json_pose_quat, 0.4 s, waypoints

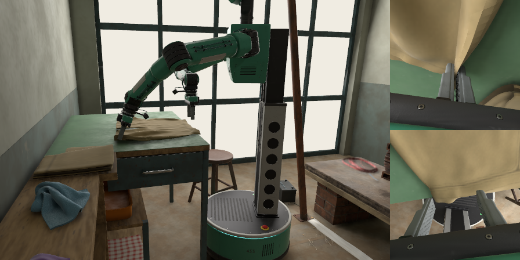R 354 87 897, 0 -1 -100, 33 -94 1, 63. L 699 320 830, 35 12 -93, -32 95 0, 4. Base. Camera 252 1695 1225, 5 -97 -25, -100 -5 1
{"right": {"position": [0.354, 0.087, 0.897], "rotation": [0.003, 0.986, 0.169, -0.001], "gripper": 0.063}, "left": {"position": [0.699, 0.320, 0.830], "rotation": [0.186, -0.162, 0.969, 0.031], "gripper": 0.004}, "base": [0.000, 0.000, 0.000]}

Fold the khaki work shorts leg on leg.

{"right": {"position": [0.347, 0.116, 0.897], "rotation": [0.001, 0.978, 0.209, -0.002]}, "left": {"position": [0.670, 0.376, 0.831], "rotation": [0.187, -0.165, 0.968, 0.032], "gripper": 0.006}, "base": [0.000, 0.000, -0.075]}
